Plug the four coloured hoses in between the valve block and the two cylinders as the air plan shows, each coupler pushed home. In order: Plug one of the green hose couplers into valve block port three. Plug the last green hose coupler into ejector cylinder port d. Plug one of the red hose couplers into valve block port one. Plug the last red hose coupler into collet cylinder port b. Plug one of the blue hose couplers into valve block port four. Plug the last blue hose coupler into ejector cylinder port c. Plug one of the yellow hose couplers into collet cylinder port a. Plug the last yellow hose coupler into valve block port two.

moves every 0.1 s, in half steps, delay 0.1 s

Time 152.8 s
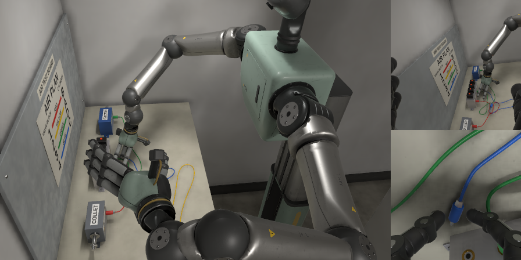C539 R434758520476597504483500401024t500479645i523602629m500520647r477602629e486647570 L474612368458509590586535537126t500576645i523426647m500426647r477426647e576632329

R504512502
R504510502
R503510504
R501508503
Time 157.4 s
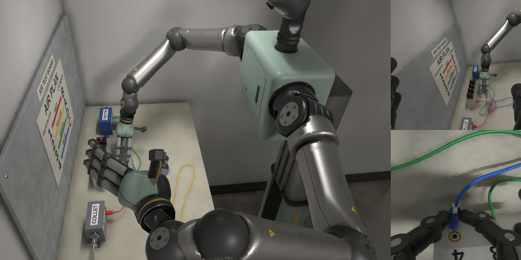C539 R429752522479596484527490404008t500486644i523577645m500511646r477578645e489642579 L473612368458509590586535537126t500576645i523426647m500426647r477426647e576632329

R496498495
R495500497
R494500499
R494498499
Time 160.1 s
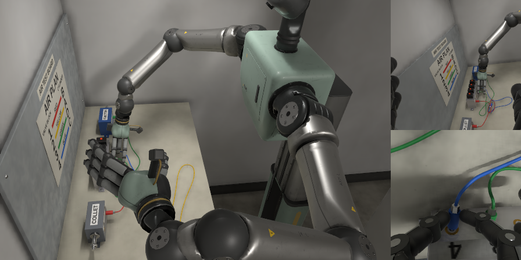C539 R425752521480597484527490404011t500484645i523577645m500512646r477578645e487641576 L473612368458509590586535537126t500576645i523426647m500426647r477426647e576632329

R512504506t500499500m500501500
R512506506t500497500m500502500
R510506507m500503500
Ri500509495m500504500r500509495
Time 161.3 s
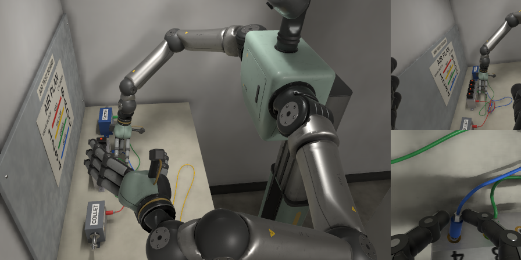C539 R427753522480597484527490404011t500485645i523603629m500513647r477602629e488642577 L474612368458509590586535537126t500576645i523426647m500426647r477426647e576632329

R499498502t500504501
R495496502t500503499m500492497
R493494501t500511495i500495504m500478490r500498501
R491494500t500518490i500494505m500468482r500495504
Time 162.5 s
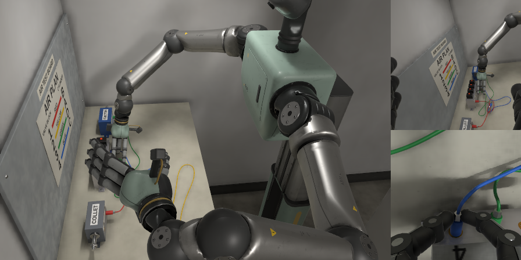C539 R425753522481597484527490404006t500489643i523586641m500512646r477589640e486642574 L474612368458509590586535537126t500576645i523426647m500426647r477426647e576631329

Rr500498501
hold
Rt500518491m500468482r500499501
R492494498t500506497i500501499m500488495r500501500
R498494499t500499500i500502499m500500501
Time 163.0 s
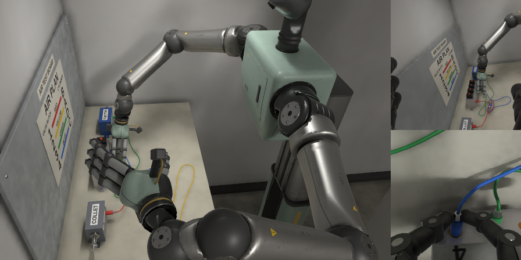C539 R425753522481597484528490404006t500488644i523581644m500512646r477587641e486642574 L474612368458509590586535537126t500576645i523426647m500426647r477426647e576631329

R500496500m500501500
R504496500r500501499
R515498501t500500499m500500499
R527500500t500501499r500501499
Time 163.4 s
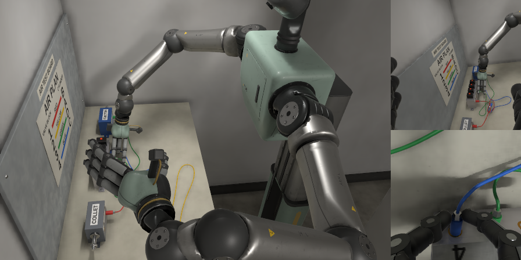C539 R426753522480597484527490404010t500486644i523583643m500514647r477586642e487642576 L473612368458509590586535537126t500576645i523426647m500426647r477426647e576631329

R539506502
R547510504r500502499
R555514503t500500501i500507496m500501500r500509494
R560514502t500498501i500513492r500510493
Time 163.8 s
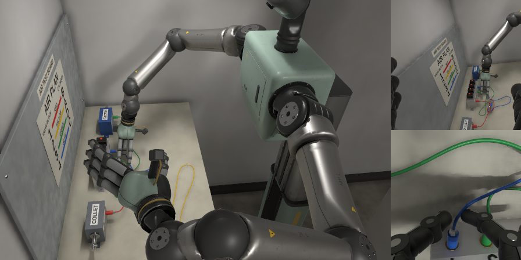C539 R435755522479597484527490404009t500487643i523584642m500513646r477586642e491643581 L474612368458509590586535537126t500576645i523426647m500426647r477426647e576632329

R564512497i500513492r500514489e515502519
R566506494t500498501i500510493m500502501r500512490e513498518
R559500490
R556502488i500504497r500506495
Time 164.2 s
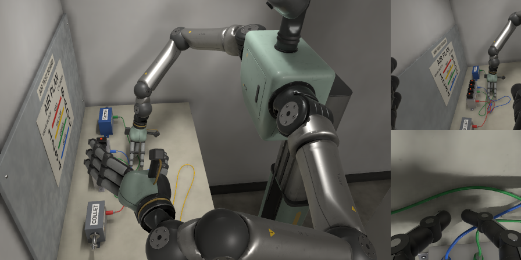C539 R447756521480597484527490404012t500485644i523597634m500514647r477594636e495643586 L474612368458509590586535537126t500576645i523426647m500426647r477426647e576632329

R541500490i500505496
R528500494
R506496501
R488492510
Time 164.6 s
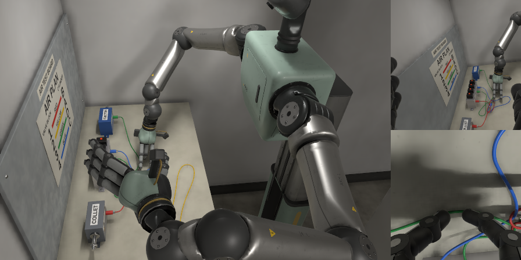C539 R455757518480597484527490404013t500484645i523602630m500515647r477596635e496644587 L474612368458509590586535537126t500576645i523426647m500426647r477426647e576631329

R478480511
R476470508
R480460499
R493458492
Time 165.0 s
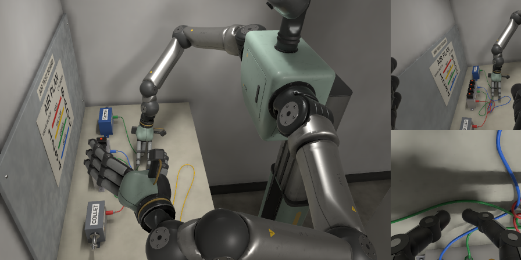C539 R450752520480597484527490404013t500484645i523602629m500515647r477596635e496641587 L473612368458509590586535537126t500576645i523426647m500426647r477426647e576631329

R499472493
R501490498
hold
hold
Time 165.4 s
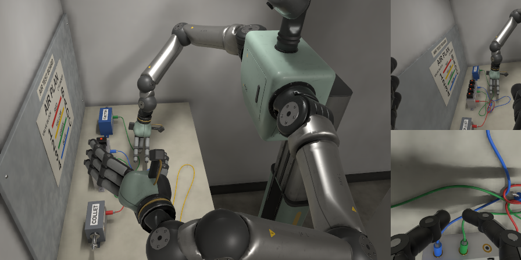C539 R449747518480597484527490404013t500484645i523602629m500515647r477596635e495639588 L473612368458509590586535537126t500576645i523426647m500426647r477426647e576632329

hold
hold
R505496496500492500500t500496500m500503500
R506492488503482499500t500494500m500505500
R509490478504474497500e480490478
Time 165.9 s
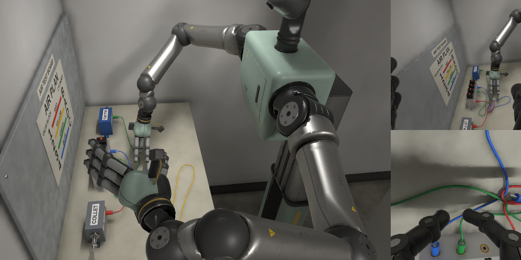C539 R450746516482597483535491407020t500481645i523602629m500518647r477596635e494639587 L474612368458509590586535537126t500576645i523426647m500426647r477426647e576632329

R508490471505470498500e475486474
R509490466505468498500
R508492463505468498500
R508492463504468500500
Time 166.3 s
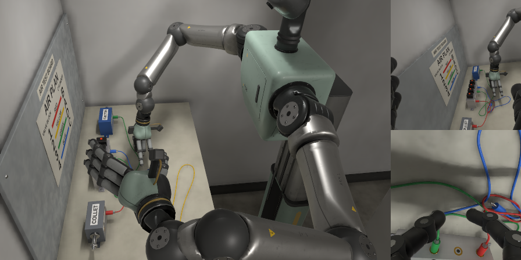C539 R451745509487598483555493416024t500479645i523602629m500520647r477596635e489637581 L473612368458509590586535537126t500576645i523426647m500426647r477426647e576631329

R508494463504468500500
R506496463505468498500
R504498462505466498500
R504500462506466501500
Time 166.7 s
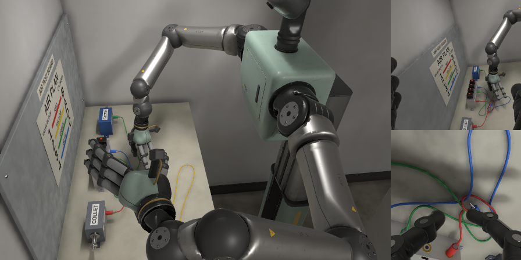C539 R452744501491598484574496433024t500478645i523602629m500520647r477596635e484636573 L474612368458509590586535537126t500576645i523426647m500426647r477426647e576631329

R504502462505468503500
R503504468504468500500
R502504474504470500500
R500504482504476502500
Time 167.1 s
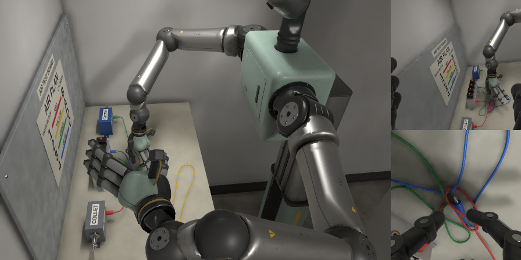C539 R453745493494599486588498452024t500478645i523602629m500520647r477596635e480636564 L473612368458509590586535537126t500576645i523426647m500426647r477426647e576631329

R500502491504482502500
R502500496502490501500
hold
hold
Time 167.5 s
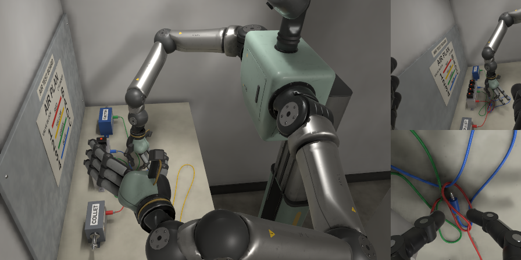C539 R453746492495599487592500460024t500478645i523602629m500520647r477596635e479636561 L473612368458509590586535537126t500576645i523426647m500426647r477426647e576632329

hold
R502502501500510500500t500501500m500498500r500507494
R501504498500520500500t500505500m500494500
R501508498500528500500e498510487
R501512498500534500500t500505500m500494500e497510485
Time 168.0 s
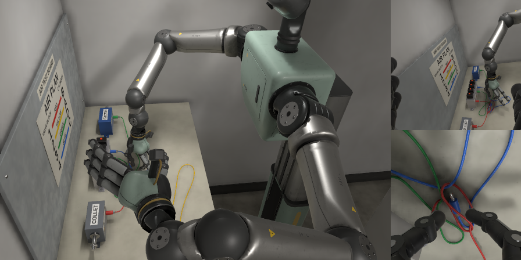C539 R453746491494599488587500451019t500481645i523602629m500517647r477600632e479638561 L473612368458509590586535537126t500576645i523426647m500426647r477426647e576632329

R504514497500536500500t500505500m500495500
R504514497500538500500t500505500
R500514500503538499500t500503499m500494498
R502516501501538498500t500508497i500497503m500486494r500499501
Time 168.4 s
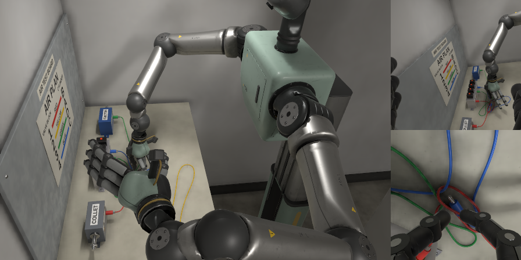C539 R453750490491599491570500429008t500486645i523602629m500511647r477601631e479641558 L473612368458509590586535537126t500576645i523426647m500426647r477426647e576632329

R501514498500536500500t500499500i500500499m500499500r500501498
R502514501500536500500t500500501i500501499m500505502r500502498
R502512501500538500500m500506502r500503497
R502510501500536500500i500501499r500503498
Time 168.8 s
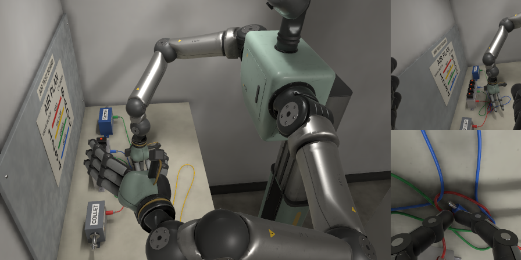C539 R452753490490599494547500412004t500488644i523602629m500509646r477600632e480646556 L473612368458509590586535537126t500576645i523426647m500426647r477426647e576632329

R502508501501528498500r500504496
R502506501501520498500r500502498
R502512501500512500500
R503518504
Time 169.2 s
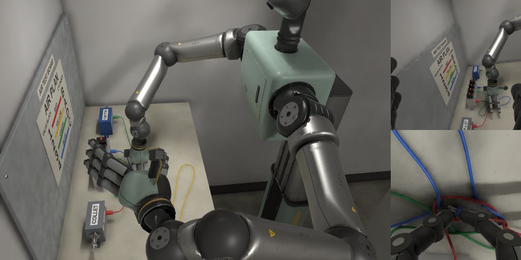C539 R452755490490599497529500404005t500488645i523602629m500510646r477603629e480648554 L473612368458509590586535537126t500576645i523426647m500426647r477426647e576632329

R504516505
R505510503
R509508505
R512506506
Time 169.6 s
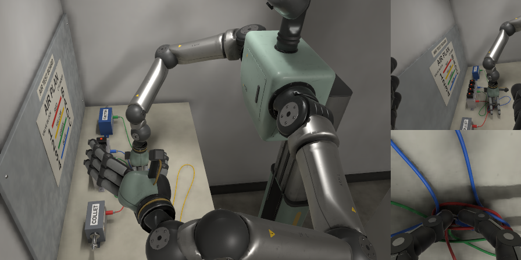C539 R453759490490599497528500404005t500488645i523602629m500510646r477603629e481650554 L473612368458509590586535537126t500576645i523426647m500426647r477426647e576632329

R518504509
R523502512e502496510
R529500517
R533500519
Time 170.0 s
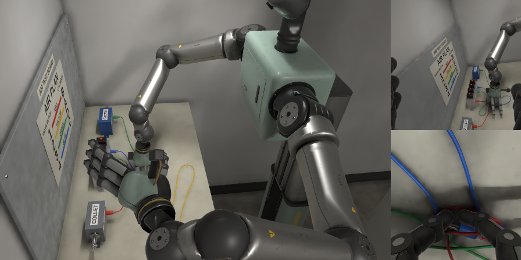C539 R457760492489599497528500404005t500488645i523602629m500511646r477603629e481650557 L473612368458509590586535537126t500576645i523426647m500426647r477426647e576632329

R538500522
R542500524m500499500
R543502527
R543504527t500498501m500495499
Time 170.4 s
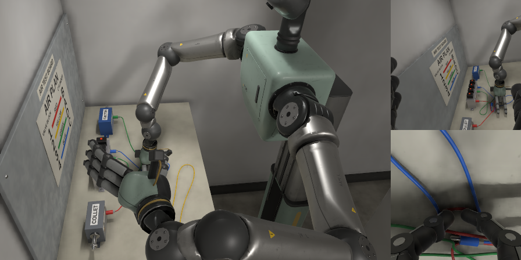C539 R464759494489599496528500404009t500489644i523602629m500516648r477603629e483650562 L473613368458509590586535537126t500576645i523426647m500426647r477426647e576632329

R536504526
R518498509m500498499
R504496502
R491490495
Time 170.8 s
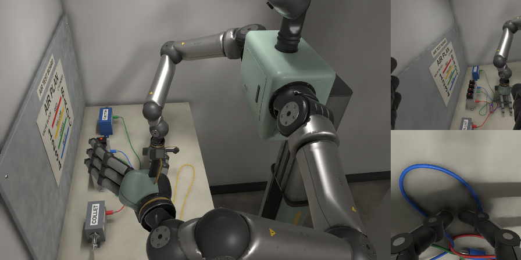C539 R470760498490599497528500404005t500488645i523602629m500510646r477603629e485651565 L474612369458509590586535537126t500576645i523426647m500426647r477426647e576632329

R484478492m500501500
R484468492
R486460493
R486458493
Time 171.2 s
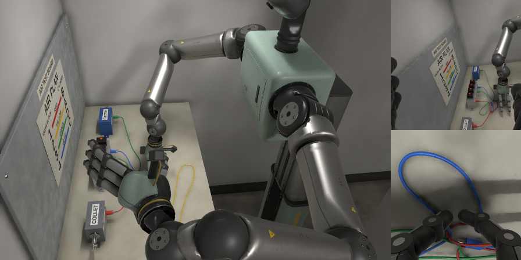C539 R466754496490599497528500404006t500487645i523602629m500511646r477603629e483648564 L473612368458509590586535537126t500576645i523426647m500426647r477426647e576632329

R491472495
R498490499
hold
hold
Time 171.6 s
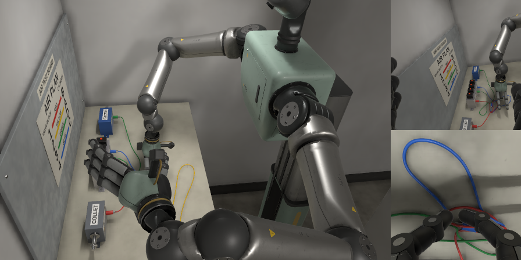C539 R464750495490599497528500404006t500487645i523602629m500511646r477603629e482646563 L474612368458509590586535537126t500576645i523426647m500426647r477426647e576632329

R500496500500488500500e496492495
R497492496500476500500
R490490493500464500500
R486488488500456500500
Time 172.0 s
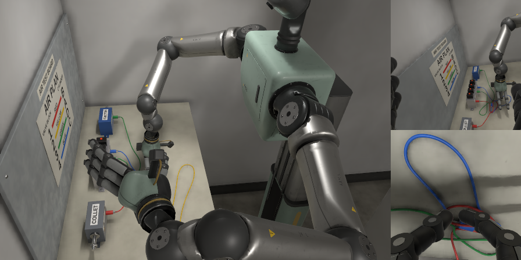C539 R464749494490599496540500408006t500487645i523602629m500511646r477603629e481644563 L474612368458509590586535537126t500576645i523426647m500426647r477426647e576632329

R484488487500454500500
R483490485500454500500
R483494485500454500500e489480483
R483496485500454500500
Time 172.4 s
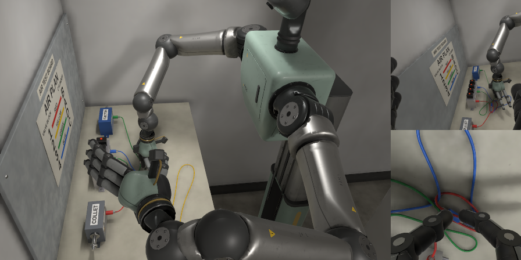C539 R459747490493599492572500431006t500487645i523602629m500511646r477603629e479641560 L473612368458509590586535537126t500576645i523426647m500426647r477426647e576632329

R481494484500454500500
R483496485500456500500
R483498485500454500500
R484502487500454500500
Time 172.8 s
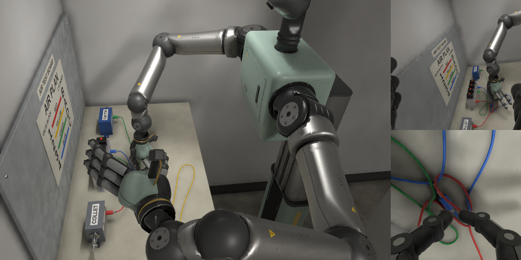C539 R455747486496599490592500461006t500487645i523602629m500511646r477603629e477638555 L473612368458509590586535537126t500576645i523426647m500426647r477426647e576632329

R486504488500456500500
R486504488500456500500
R491502491500464500500
R497502496500474500500
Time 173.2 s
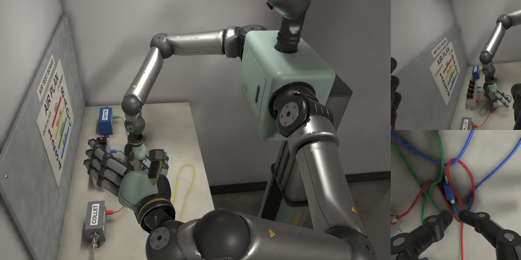C539 R452748483499599490599500489006t500487645i523602629m500511646r477603629e476637550 L473612368458509590586535537126t500576645i523426647m500426647r477426647e576632329

hold
R501500503499496502500
hold
hold
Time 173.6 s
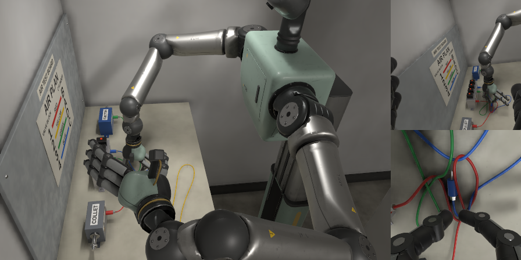C539 R452748483500599489600500498006t500487645i523602629m500511646r477603629e476636549 L473612368458509590586535537126t500576645i523426647m500426647r477426647e576632329

R495510493500502500500
R489522483500504500500
R491530486
R497530494
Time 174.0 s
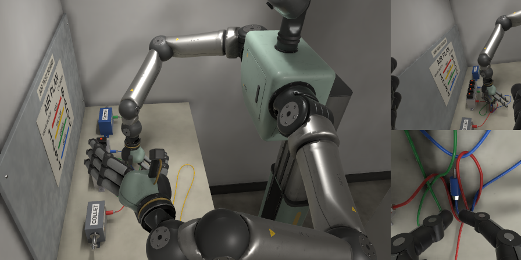C539 R450753480500599490600500496006t500487645i523602629m500511646r477603629e476640545 L473612368458509590586535537126t500576645i523426647m500426647r477426647e576632329

R500526500
R501520503
R501514503
R504512502
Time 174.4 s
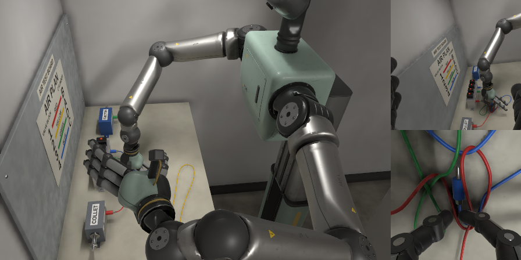C539 R449757480500599490600500496006t500487645i523602629m500511646r477603629e476643543 L473612368458509590586535537126t500576645i523426647m500426647r477426647e576632329

R502506501
R502502501
hold
hold
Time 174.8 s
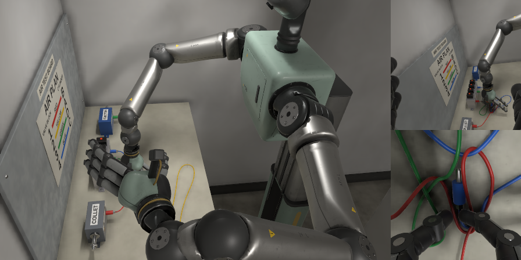C539 R450759480500599489600500496006t500487645i523602629m500511646r477603629e476644543 L473612368458509590586535537126t500576645i523426647m500426647r477426647e576632329

hold
Rt500497499m500503500
R503500504t500493499m500507500
R505502503t500492500m500509500
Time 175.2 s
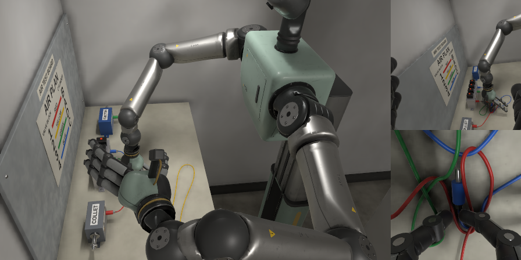C539 R450759480500599489600500496008t500486645i523602629m500512646r477603629e476644543 L473612368458509590586535537126t500576645i523426647m500426647r477426647e576632329

R507502504
R506500505t500496500e498496495
R504500509
R503500511
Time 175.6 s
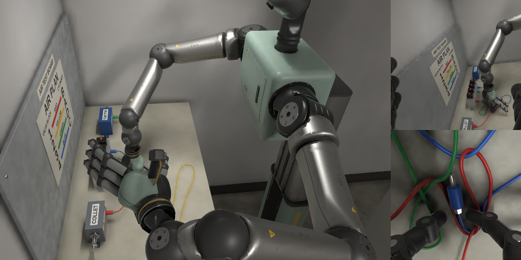C539 R450759480499599489600500496022t500479645i523602629m500519646r477603629e476643543 L473612368458509590586535537126t500576645i523426647m500426647r477426647e576631329

R502500513
R502498514
R502498514m500501501
R502498514
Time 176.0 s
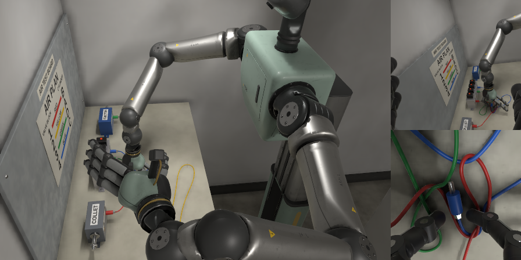C539 R451760482500599489600500496023t500479645i523602629m500519646r477603629e476643545 L473612368458509590586535537126t500576645i523426647m500426647r477426647e576632329

R503498515
R504498513
R502500513
R502502510
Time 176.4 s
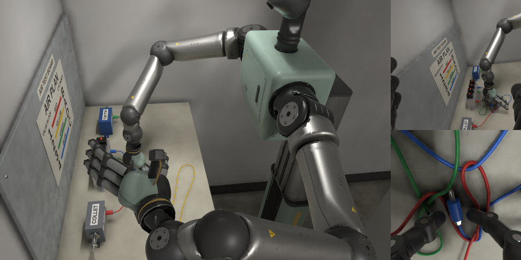C539 R451759485499599489600500496024t500479645i523602629m500520647r477603629e477642547 L473612368458509590586535537126t500576645i523426647m500426647r477426647e576632329

R502504505
R503506504
R502506501m500501500
R501498503
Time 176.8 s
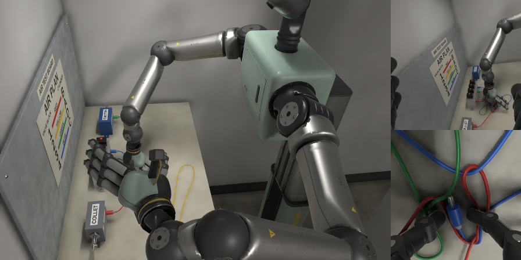C539 R451760485500599489600500496023t500479645i523602629m500519646r477603629e477643547 L474612368458509590586535537126t500576645i523426647m500426647r477426647e576631329

hold
hold
hold
hold
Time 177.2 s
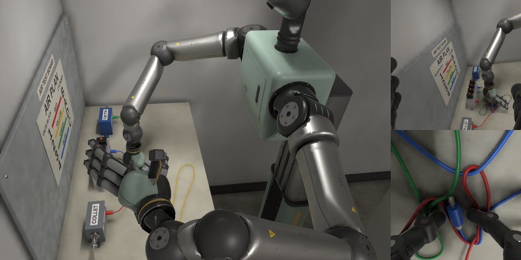C539 R451760486500599489600500496024t500479645i523602629m500520647r477603629e477643547 L473612368458509590586535537126t500576645i523426647m500426647r477426647e576631329

hold
R502498501500490500500
R503498499500482500500
R501498498500480500500
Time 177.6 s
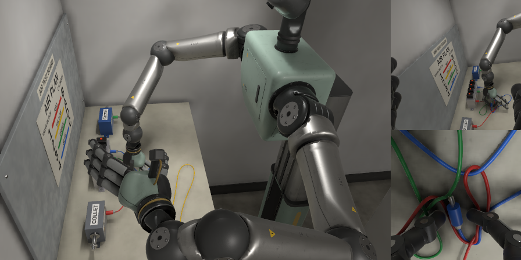C539 R451760485501599490600500505024t500479645i523602629m500520647r477603629e477642547 L473612368458509590586535537126t500576645i523426647m500426647r477426647e576631329

R500500500500482500500
hold
hold
hold
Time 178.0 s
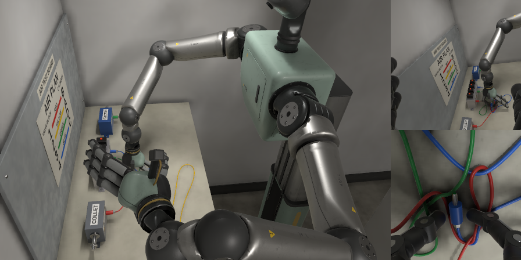C539 R450760485501599490599500511024t500479645i523602629m500520647r477603629e476642546 L473612368458509590586535537126t500576645i523426647m500426647r477426647e576631329

Rt500503500m500496500
Rt500504500m500495500
Rt500504500m500495500
Rt500504500m500495500
Rt500504500m500495500
Rt500504500m500495500
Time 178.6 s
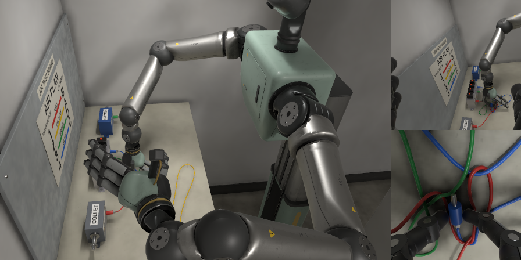C539 R450760485501599490599500511013t500483645i523602629m500514647r477603629e476642546 L473612368458509590586535537126t500576645i523426647m500426647r477426647e576632329

Rt500502500m500496499
R502500501t500508497i500497503m500487494r500496503
Rt500514495i500495505m500478490r500494505
Rt500515493i500494505m500477488r500494505
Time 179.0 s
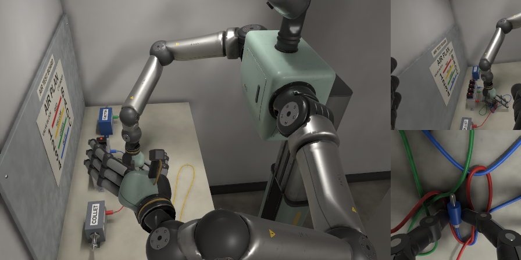C539 R450760485501599490599500511010t500484645i523601630m500512646r477600631e476642545 L474612368458509590586535537126t500576645i523426647m500426647r477426647e576632329

Ri500494505r500494505
Ri500494505m500478489r500494505
Ri500493505r500493505
Ri500493505r500493504
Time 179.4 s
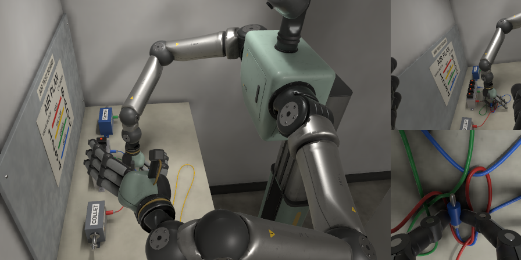C539 R450760485501599490599500511009t500485644i523594636m500511646r477593637e476642545 L473612368458509590586535537126t500576645i523426647m500426647r477426647e576631329

Rr500494504
R503494504i500495503r500493504
R503488504500498500500i500497502r500493504
R503482504r500496502
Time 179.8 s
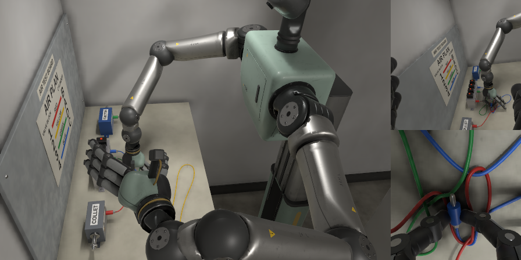C539 R451760485501599490599500511009t500485644i523587641m500511646r477585642e476641546 L473612368458509590586535537126t500576645i523426647m500426647r477426647e576631329

R503476506i500498501r500497501
R504474513i500499500r500497501
R507474522
R508480531i500498501r500497501
